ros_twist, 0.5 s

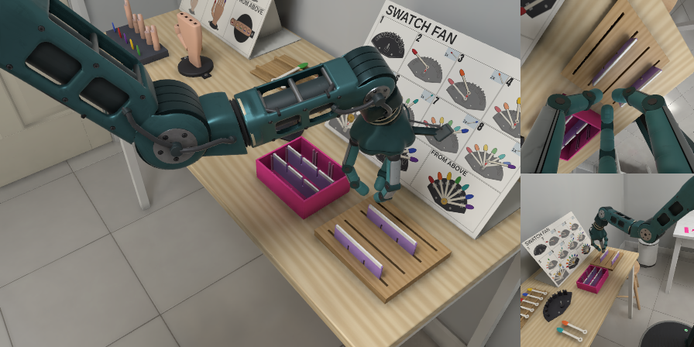R 510 -288 890, -10 -7 -99, -99 6 9, 16, tips 0 -16 152, 14 8 152, -14 8 152. Base. Camera -47 -508 1474, 55 47 -69, 62 -78 -4

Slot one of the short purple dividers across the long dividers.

twist: {linear: {x: -0.006, y: -0.075, z: -0.047}, angular: {x: 0.13, y: -0.18, z: -0.43}}
gripper: {position: 0.016}
thumb: {thumb_x: 0.000, thumb_y: 0.000, thumb_z: 0.000}
index: {index_x: 0.000, index_y: 0.000, index_z: 0.000}
middle: {middle_x: 0.000, middle_y: 0.000, middle_z: 0.000}
cmd_vel: {linear: {x: 0.000, y: 0.000}, angular: {z: 0.000}}
